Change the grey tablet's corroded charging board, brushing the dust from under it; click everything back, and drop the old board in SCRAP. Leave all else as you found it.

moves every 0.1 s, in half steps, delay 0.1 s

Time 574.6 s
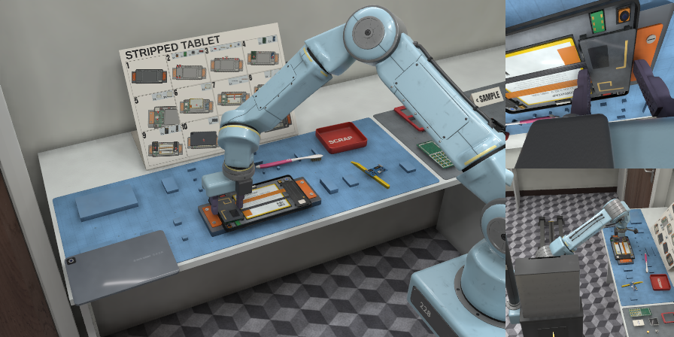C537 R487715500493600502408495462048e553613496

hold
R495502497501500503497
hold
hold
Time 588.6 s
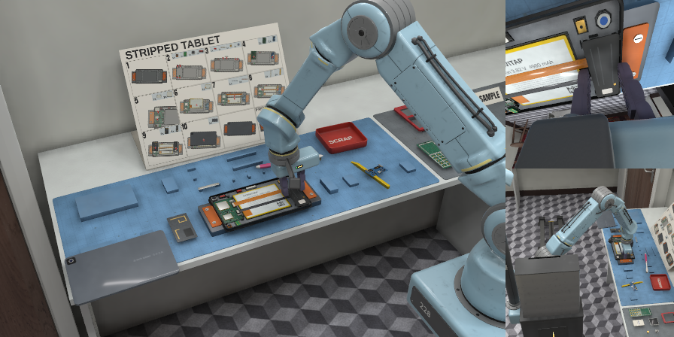C537 R516715511508600498592493539031e550600481

R521514507500502496500
R527514510
R530516511501502494500
R532516512500502496500
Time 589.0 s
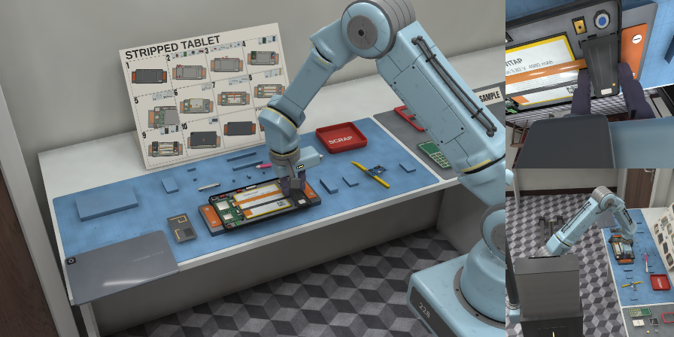C537 R516715511508600498592494539031e550600481

R530514511498502499500
R530514511499502502500
R528514510496502503500
R523512508
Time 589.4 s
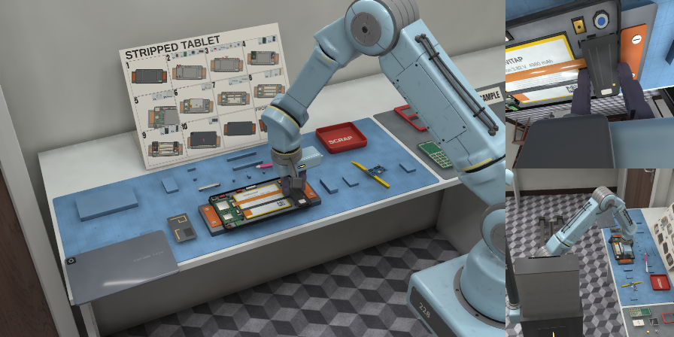C537 R516715511503600497592498539031e553599483

R515510506498502499500
R510508503
R504506502498502499500
R502502501497500501500
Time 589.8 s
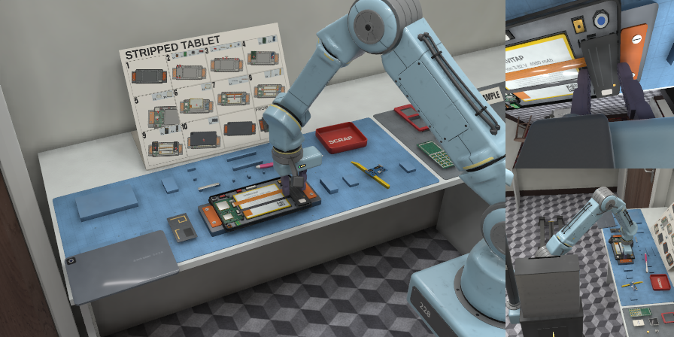C537 R516715511503600496592499538031e553599483

R504500502498500504500
R504500502500500500500
R502500501503500495500
R500500500503500490500
